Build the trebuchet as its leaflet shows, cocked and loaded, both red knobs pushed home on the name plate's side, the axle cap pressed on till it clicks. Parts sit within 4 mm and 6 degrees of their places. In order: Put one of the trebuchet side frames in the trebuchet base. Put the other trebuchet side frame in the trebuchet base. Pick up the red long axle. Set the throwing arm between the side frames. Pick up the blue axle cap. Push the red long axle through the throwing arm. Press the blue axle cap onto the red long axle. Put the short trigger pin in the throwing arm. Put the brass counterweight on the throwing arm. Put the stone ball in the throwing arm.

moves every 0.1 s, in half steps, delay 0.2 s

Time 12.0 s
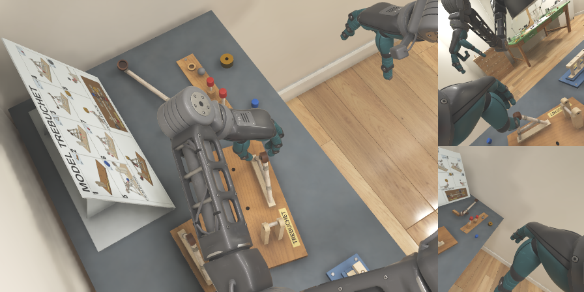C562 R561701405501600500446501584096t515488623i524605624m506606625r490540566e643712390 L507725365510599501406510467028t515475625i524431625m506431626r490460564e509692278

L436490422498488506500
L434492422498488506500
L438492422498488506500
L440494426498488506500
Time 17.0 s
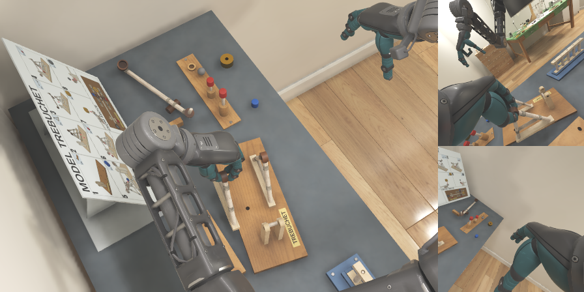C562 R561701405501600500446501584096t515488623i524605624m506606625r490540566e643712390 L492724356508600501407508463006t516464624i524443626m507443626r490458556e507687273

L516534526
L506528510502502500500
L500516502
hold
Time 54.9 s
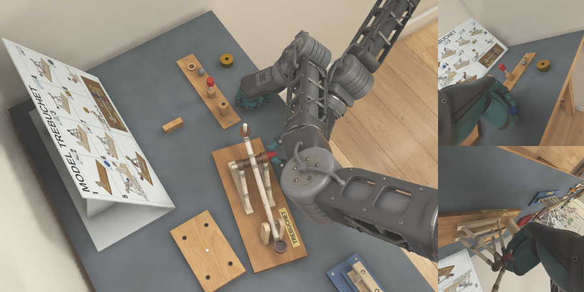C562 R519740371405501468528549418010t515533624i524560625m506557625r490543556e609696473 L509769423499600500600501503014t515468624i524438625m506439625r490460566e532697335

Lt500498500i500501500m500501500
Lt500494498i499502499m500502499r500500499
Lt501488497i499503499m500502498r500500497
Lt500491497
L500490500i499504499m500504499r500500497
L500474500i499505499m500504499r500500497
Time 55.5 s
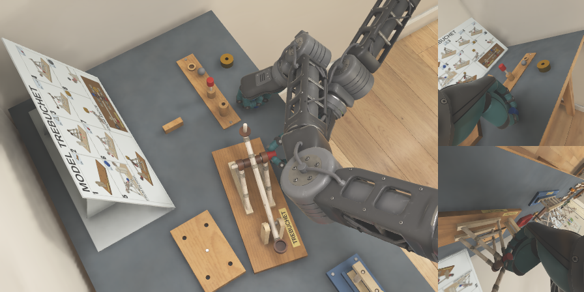C562 R519740371405501468528549418010t515533624i524560625m506557625r490543556e609696473 L509769423499600500600501503010t515466624i524440625m506441625r490460564e532697335

L496454496502502498500t501493498
L492436486506504492500t501492498r500500497
L482426466514506482500m500504498r500499497e442484428
L470426444522512470500t501491498i499505498m500505498
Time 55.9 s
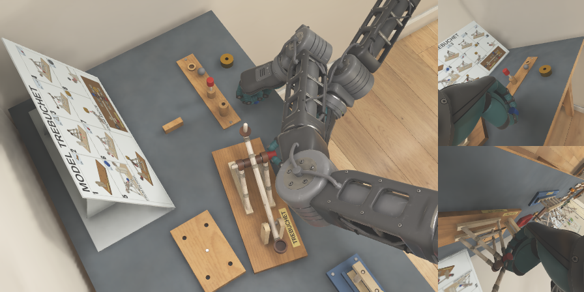C562 R519740371405501468528549418010t515533624i524560625m506557625r490543556e609696473 L509762423500600501600500502010t515466624i523440626m506441625r490460561e530696334

L462434426530518462500t501490498i499506498r500499498
L458448418534520458500t501489497m500505498r500499498
L458462416536522456500e478494348
L456470416538522454500r500499499e492490360
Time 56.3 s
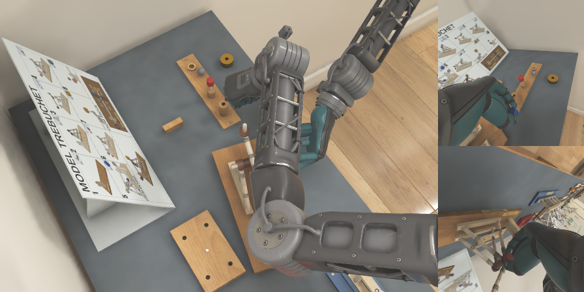C562 R519740371405501468528549418010t515533624i524560625m506557625r490543556e609696473 L504747411523596518597479490010t515466624i523441625m506442625r490459558e517693312

L456474416538522454500r500499499
L456480416538522454500
L456482418538520454500
L454482418538520454500
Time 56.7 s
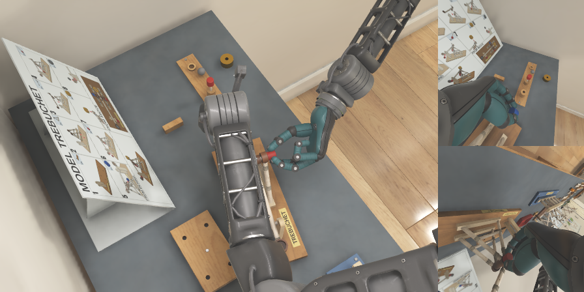C562 R519740371405501468528549418010t515533624i524560625m506557625r490543556e609696473 L496740394555576534583455466010t515466624i523441626m506441625r490457556e515692283

L454486420538520454500
L456492420538522454500
L460500424538522456500
L462512430536520460500
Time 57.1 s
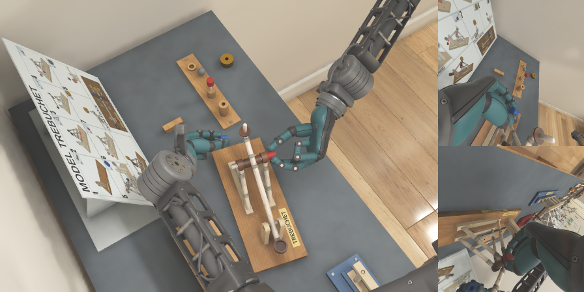C562 R519740371405501468528549418010t515533624i524560625m506557625r490543556e609696473 L487735376581543540559444442010t515466624i523441626m506441625r490457556e519693271

L480520444530516464500
L510522462526514470500
L528518480516510480500
L532510496506506492500
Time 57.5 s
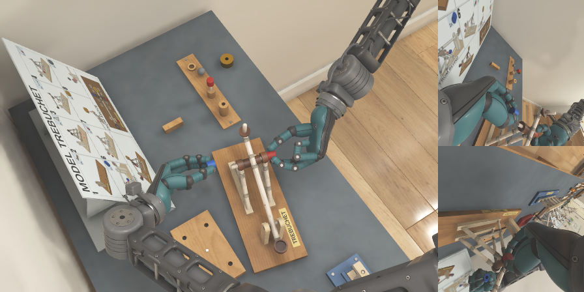C562 R519740371405501468528550418010t515533624i524560625m506557625r490543556e609696473 L482736362593508535534448422010t515466624i523441626m506441625r490457556e520697279

L524502504
L512500504
hold
hold
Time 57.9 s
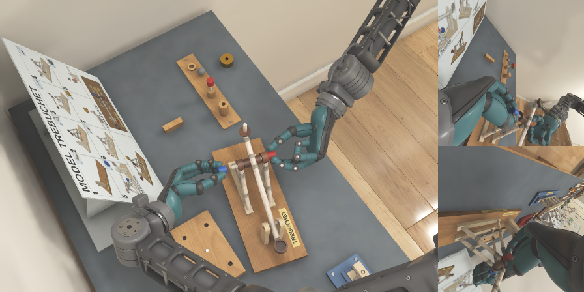C562 R519740371405501468528549418010t515533624i524560625m506557625r490543556e609696473 L488738361595501532528450418010t515466624i523441626m506441625r490457556e522700280

hold
L502504502500498500500
L506506504
L508506504500498500500
L506502502500498500500
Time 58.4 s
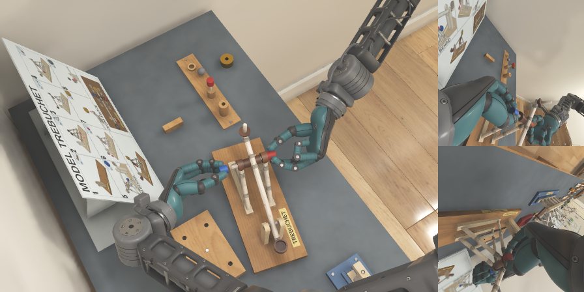C562 R519740371405501468528549418010t515533624i524560625m506557625r490543556e609696473 L488738362595501532529450418010t515466624i523441626m506441625r490457556e522700280

hold
hold
L500502502
hold
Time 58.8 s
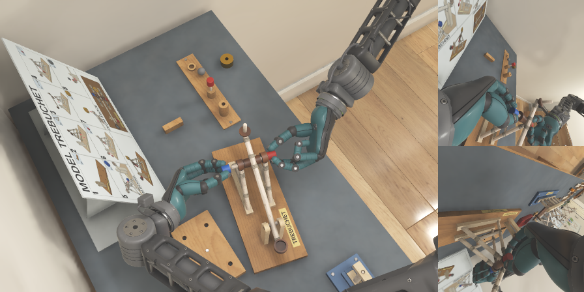C562 R519740371405501468528549418010t515533624i524560625m506557625r490543556e609696473 L489739362594501533530450418010t515466624i523441626m506441625r490457556e523701279

hold
hold
L502498500t502489497
L506498502500502500500
L508500502
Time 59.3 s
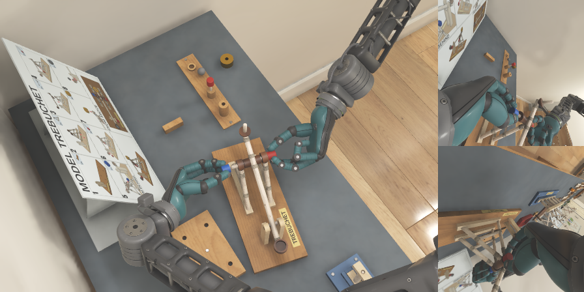C562 R519740371405501468528549418010t515533624i524560625m506557625r490543556e609696473 L489739362594501533529450418010t515466624i523441626m506441625r490457556e523701279

L510500504
L510500502
L510500502
hold
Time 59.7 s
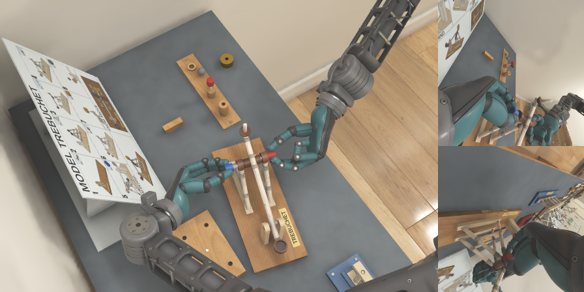C562 R519740371405501468528549418010t515533624i524560625m506557625r490543556e609696473 L491739363595501532529450418010t516466624i524440626m506442625r490457556e524702278

hold
hold
Rt501517495i499491497m499492496 Lt502482493i499510496m499508496r500500501
R498500500t502525490i498486495m499488494 L502500502t503474489i498514494m499512494
Rt503526490 L504500502t503474489
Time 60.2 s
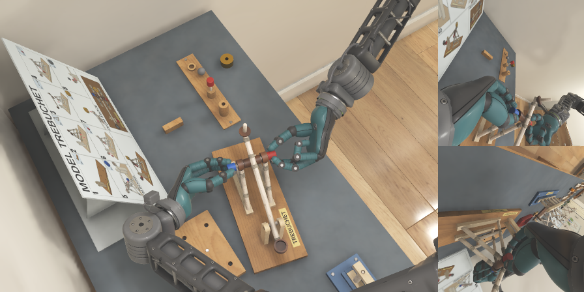C562 R519740371405501468528549418010t515533624i524560625m506557625r490543556e609696473 L492739363595501533529450418010t516466624i524440626m506442625r490457556e524702277

R496500498i497486495 L506500502t503474489i497515495m500513494
R494502498 L508500502r500500499
R492502498 L510500504i496515494
R490500498 L514500504
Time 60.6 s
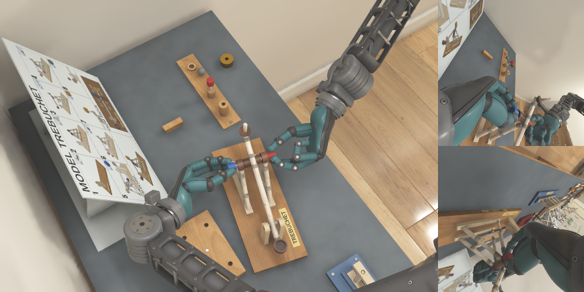C562 R518739371405501468528549418008t515535624i525559625m506555625r490543556e609696473 L492739363594501533529450418008t516464624i525441625m506442625r490457557e525702277

R488500498 L516502504
hold
hold
R492500498 L510502504
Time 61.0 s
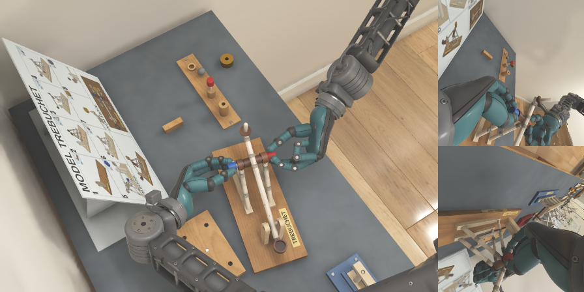C562 R518740371405501468528549418007t515535624i525559625m506555624r490543556e609696473 L493739363594502533530450418008t516465624i524441625m507442625r490457556e525702276

R496500500 L506502502
R498500500 L502502500
R500500502 L498500500
L498500500
R500502500i497485494m500490496
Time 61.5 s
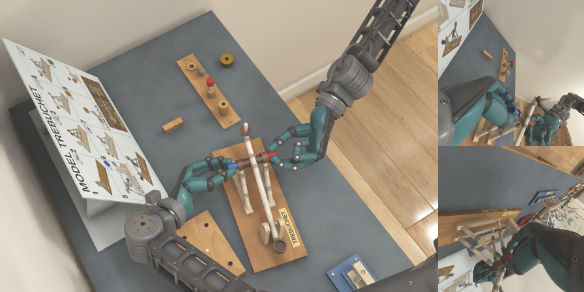C562 R518739371405501468528549418007t515535624i525559625m506555625r490543556e609696473 L493739363594501533529450418008t516465624i524441625m507442625r490457556e525702277

hold
hold
hold
Rt502513496i498493498m500495498 L502500500502500500500t502486496i499508498m499507497
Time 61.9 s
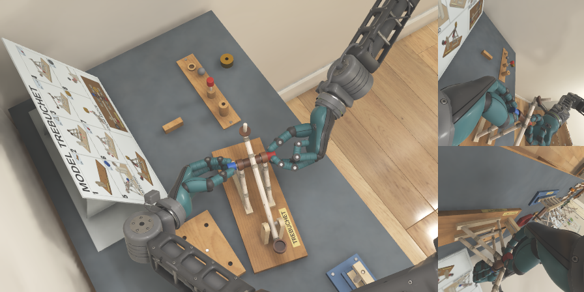C562 R518739371405501468528549418007t515535624i525559625m506555625r490543556e609696473 L492739363595501533529450418008t516465624i524441625m507442625r490457556e525702277

R502502502498500500500t500501500i499500500m499500500 Lt500501500i500500501m500501500
R502502502500500500500t500498500i500502500m500502500 L500500500t500502500i500498500m500498500
R504502502t500496500i500504500m500504500 L496500498498500500500t500504500i500496500m500495500
R516500506t500491500i501510500m500514500r500499502 L484500496t500509499i500489499m500489499r500501502
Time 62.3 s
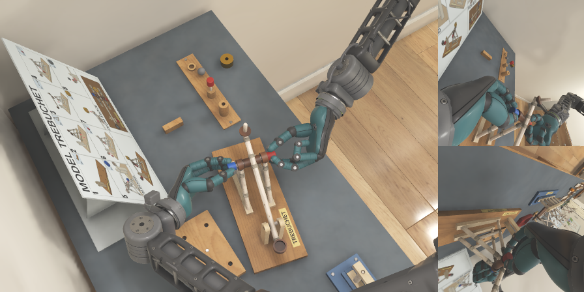C562 R519739371405500468528549417009t515534624i525559625m506555625r490543556e609696473 L492739363595501533529451418009t516465624i524441626m507441626r490457556e525702277

R532500512500502498500t501487499i499512499m500518499r500499505 L472500490t500510500m500490500r500502506
R544498524496506494500t500492500i499508500m500513500r500499505 L460494488t500507500i499494499m500494500r500503507
R542498534490514488500t500497500i498503500m501504500r500499505 L450488484t500502500r500502506
R520498540484522478500r500499505 L448478484i500501500r500500505
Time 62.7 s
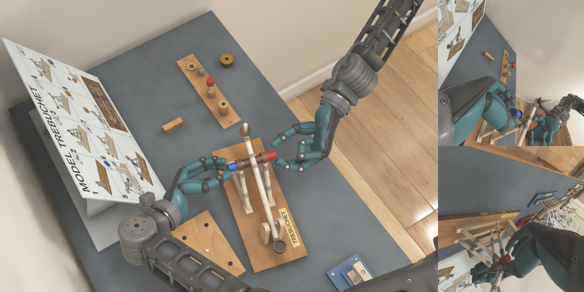C562 R522740373405501469528549418028t515525624i526568625m506568625r490542558e613696474 L489739362595501533529450418027t515474624i524431625m507432625r490458558e523701279

R494496542480528472500r500499504 L454474484r500500503
R470494542476532468500r500499503 L464476488
R462496542474534464500e506508494 L476482494r500500501
R458494544474536464500e498508494 L488492496
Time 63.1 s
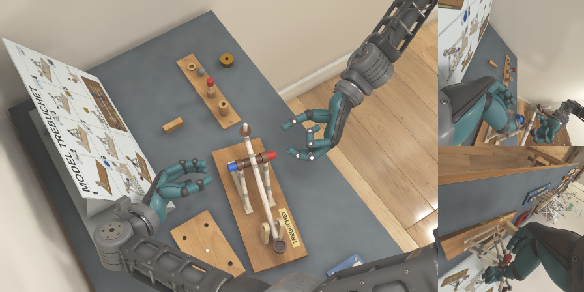C562 R526739381402513482521537409035t515522624i524571625m507572625r490541564e623695476 L479735359595501533529450418030t515476624i524431625m507430625r490460565e518696286

R458496544474538464500
R454494546474538462500
R454494546474538462500
R452494548474538464500
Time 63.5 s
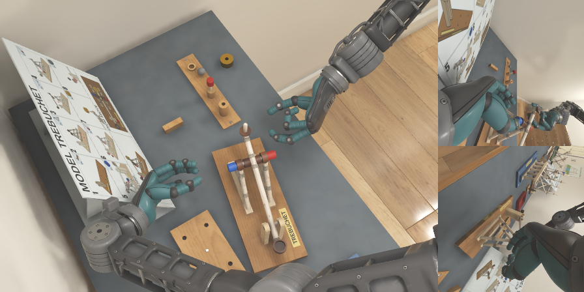C562 R518740391407537503503515401035t515522624i524571625m507572625r490540566e623697475 L476732358595501533529450418030t515476624i524431625m507430625r490460566e516694288

R454496548474536464500
R454494548474536462500
R452494550474538462500
R452496548474538464500
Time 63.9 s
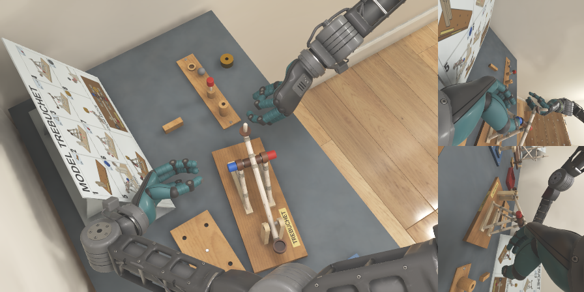C562 R509740402424563517477498403035t515522624i524571625m507572625r490540566e618696475 L476732358595501533529450418030t515476624i524431625m507430625r490460566e516694288

R452496548474538464500
R452496550472536462500
R452496552472536462500
R452498552474536464500
